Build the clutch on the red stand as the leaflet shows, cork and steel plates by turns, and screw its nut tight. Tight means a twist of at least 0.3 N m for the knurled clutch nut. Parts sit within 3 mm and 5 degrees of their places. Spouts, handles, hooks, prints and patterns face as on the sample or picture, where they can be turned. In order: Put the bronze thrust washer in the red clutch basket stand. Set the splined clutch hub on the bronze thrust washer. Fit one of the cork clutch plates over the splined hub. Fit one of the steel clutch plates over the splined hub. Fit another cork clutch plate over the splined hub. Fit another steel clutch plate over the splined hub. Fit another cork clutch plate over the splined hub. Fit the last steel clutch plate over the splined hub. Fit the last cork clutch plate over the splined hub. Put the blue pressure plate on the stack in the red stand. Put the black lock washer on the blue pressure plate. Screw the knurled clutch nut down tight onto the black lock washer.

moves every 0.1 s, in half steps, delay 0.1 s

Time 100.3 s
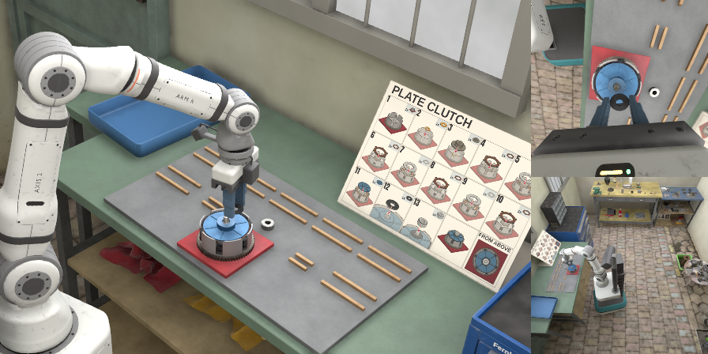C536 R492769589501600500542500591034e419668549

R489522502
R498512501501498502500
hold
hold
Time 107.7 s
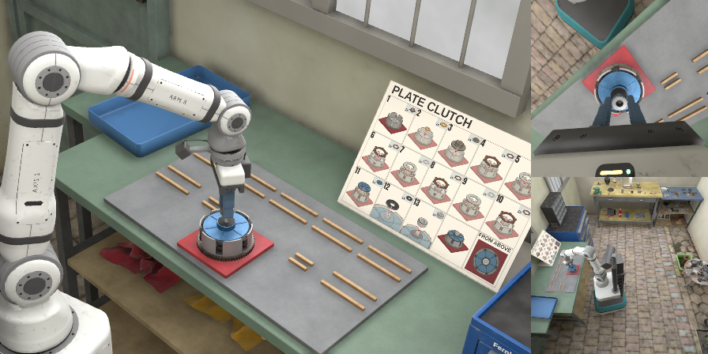C536 R490769589500600500474500597028e418668549

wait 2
R498506501
R497514500
R499518498
R500516500
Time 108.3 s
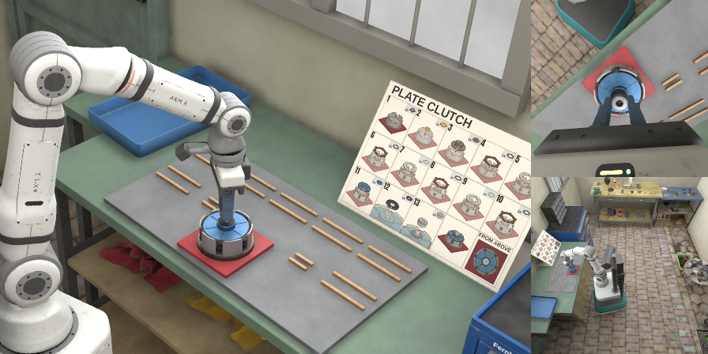C536 R490771589500600500475500597028e419668549

R500508500
hold
hold
R500502500500546500500
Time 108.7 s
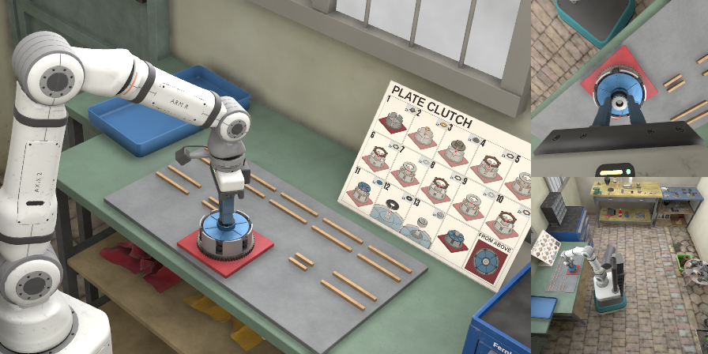C536 R490772589500600500475500597028e420669550

R500502500500592500500
R500502500500616500500
R500502500500618500500
R499502498500620500500
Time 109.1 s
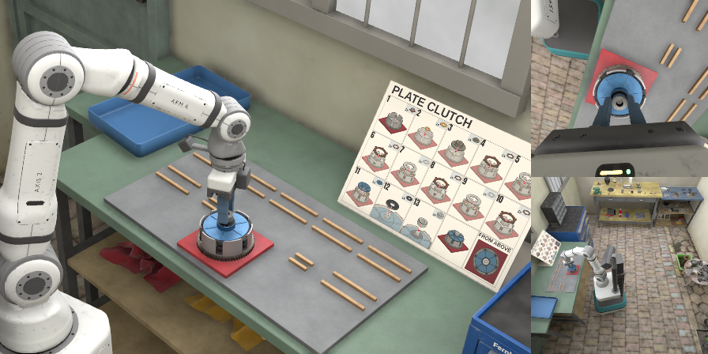C536 R490773589500600500543500590028e420669550

R499502498500620500500
R499502498500620500500
R497502497500620500500
R497502497500620500500
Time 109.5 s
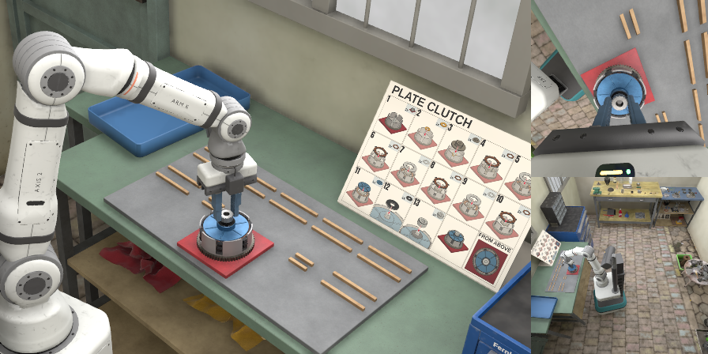C536 R491773589500600500596500528028e420669550

R497502497498618501500
R497502497498618501500
R496502495498620501500
R495502497498620501500
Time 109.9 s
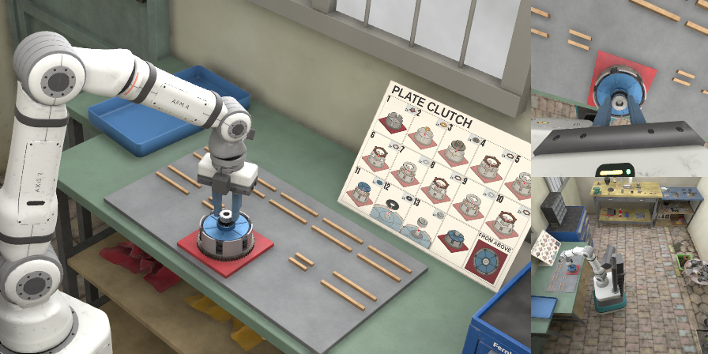C536 R491773589500600501586500449028e420669550

R495502497498620501500
R495502497498620501500
R495502497498620501500
R493502498498620501500
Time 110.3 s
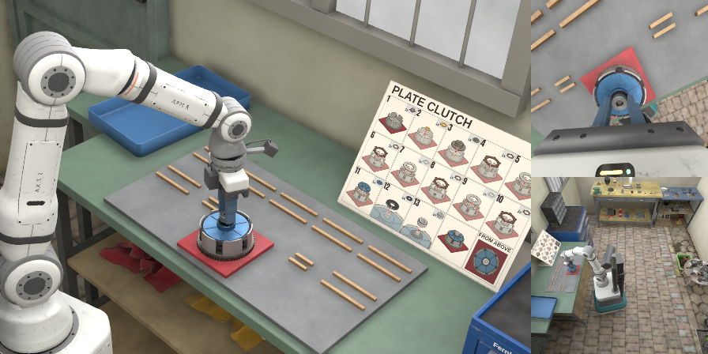C536 R491773589500600500519500402028e420669550

R493502498498618501500
R494502500498618501500
R494502500500620503500
R493502501501620502500
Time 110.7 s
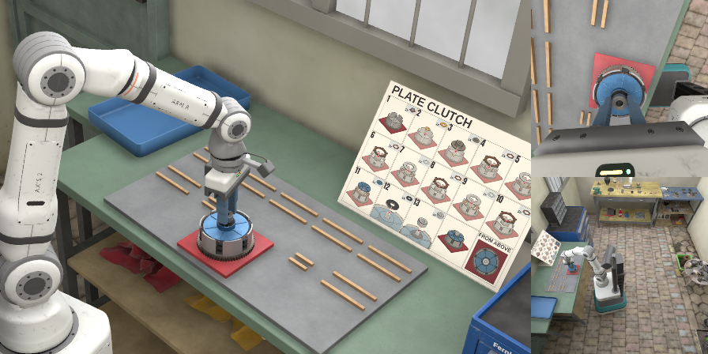C536 R491773589500600500441500419028e420669550

R494502502500620500500
R494502502500620503500
R496502501501620502500
R496502501501618502500
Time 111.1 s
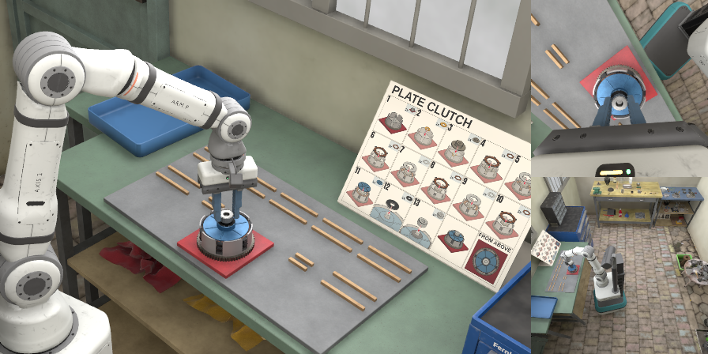C536 R491773589500600500401500490028e420669550

R497502503501618502500
R497502503500620500500
R497502503500612500500
R498502501501574502500
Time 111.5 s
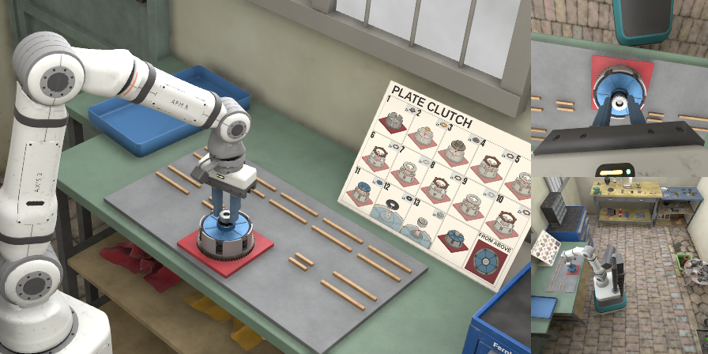C536 R490773589500600500424500565028e420669550

hold
hold
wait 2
R498502501500502500511
hold
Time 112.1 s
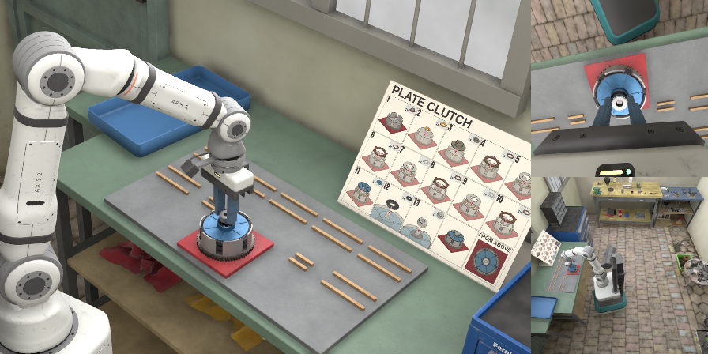C536 R490773589500600500433500575028e420669550

hold
hold
hold
hold
R500500500500474500500
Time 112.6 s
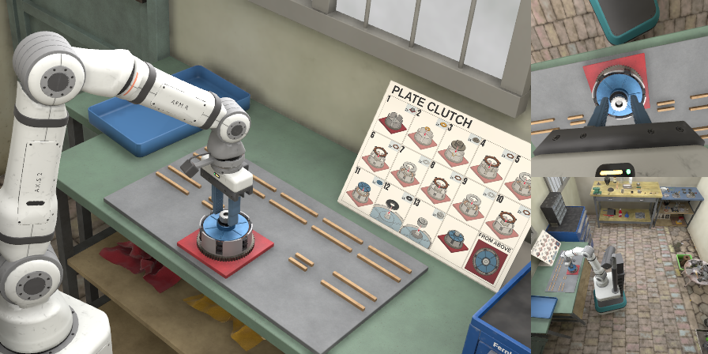C536 R490773589500600500434500575039e420669550

R500500500501430502500
R500500500501396502500
R500500500500384500500
R500500500500382500500
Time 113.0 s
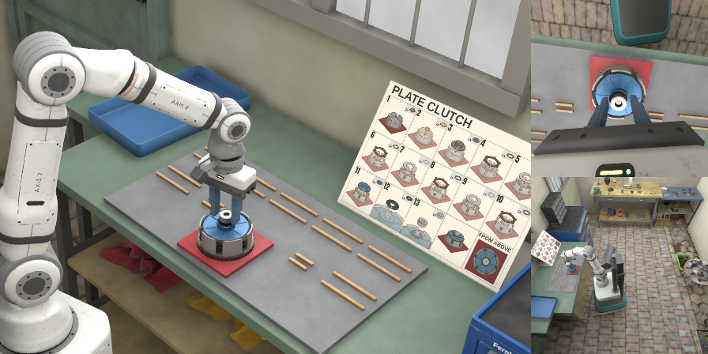C536 R490773589499600500405499532039e420669550

R500500500500382500500
R502500499500382500500
R500500500500382500500
R500498500501382502500
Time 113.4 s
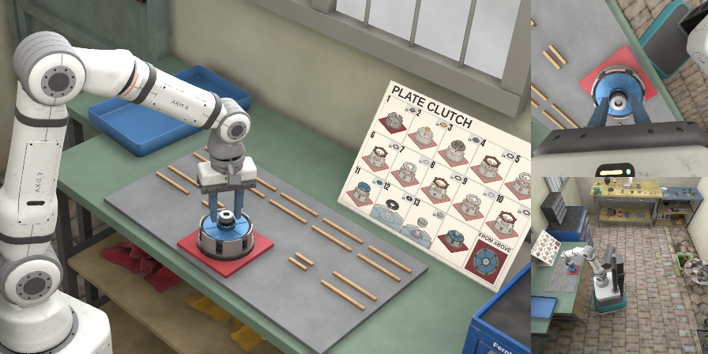C536 R490773589500600500412500452039e420669550

R500500500501382502500
R500500500500382500500
R500500500500382500500
R500500500500382500500
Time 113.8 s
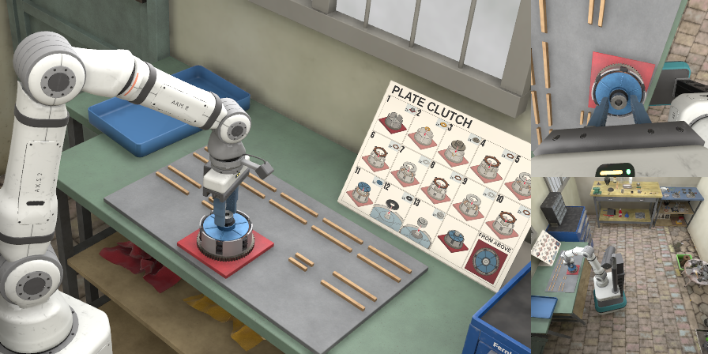C536 R490773589500600500477500403039e420669550

R500500500500382500500
R500500500500382500500
R500500500500382500500
R500500500501382502500
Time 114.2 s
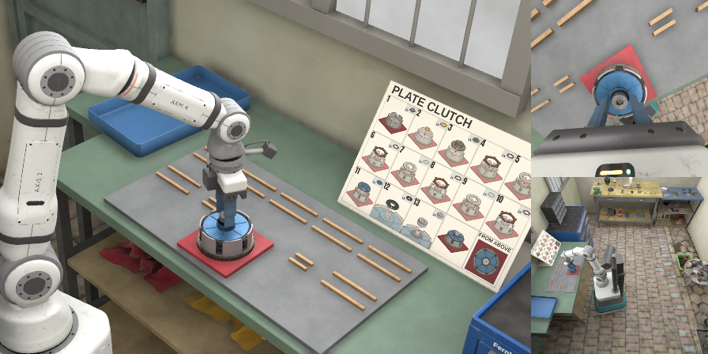C536 R490773589500600500556500417039e420669550

R500500500500382500500
R500500500500382500500
R500500500500380500500
R500500500500382500500
